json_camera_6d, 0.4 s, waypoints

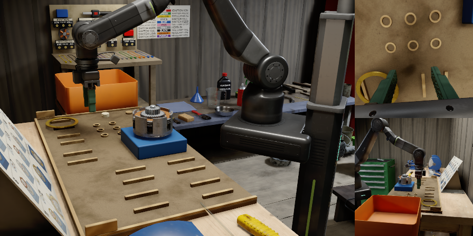R -278 -40 1268, -1 95 32, 42 29 -86, 54. Base. Camera 1357, 2 -95 -32
{"arm": {"position": [-0.278, -0.040, 1.268], "rotation": [0.908, -0.124, 0.401, 0.420, 0.295, -0.858], "gripper": 0.054}, "base": [0.000, 0.000, 0.000]}

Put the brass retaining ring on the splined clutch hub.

{"arm": {"position": [-0.365, -0.034, 1.318], "rotation": [0.907, -0.118, 0.405, 0.421, 0.301, -0.855], "gripper": 0.054}, "base": [0.000, 0.000, 0.000]}
